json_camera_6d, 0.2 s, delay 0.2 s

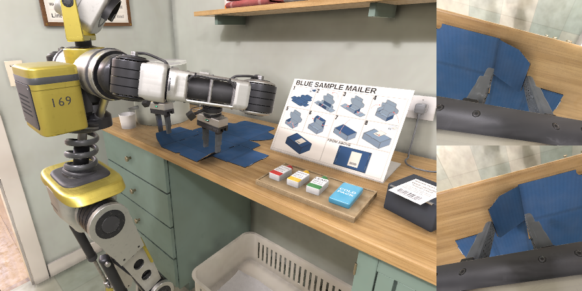R -24 3 1058, -3 91 42, -70 -32 64, 51. L -232 -68 1257, 8 95 31, -71 -17 69, 51. Base. Camera 1304, -2 -93 -36
{"right": {"position": [-0.024, 0.003, 1.058], "rotation": [-0.712, 0.277, -0.645, -0.702, -0.316, 0.638], "gripper": 0.051}, "left": {"position": [-0.232, -0.068, 1.257], "rotation": [-0.705, 0.275, -0.654, -0.705, -0.167, 0.689], "gripper": 0.051}, "base": [0.000, 0.000, 0.000]}

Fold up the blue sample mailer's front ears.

{"right": {"position": [-0.055, -0.015, 1.056], "rotation": [-0.713, 0.266, -0.649, -0.682, -0.476, 0.554], "gripper": 0.050}, "left": {"position": [-0.219, -0.072, 1.212], "rotation": [-0.712, 0.268, -0.649, -0.673, 0.005, 0.739], "gripper": 0.050}, "base": [0.000, 0.000, 0.000]}
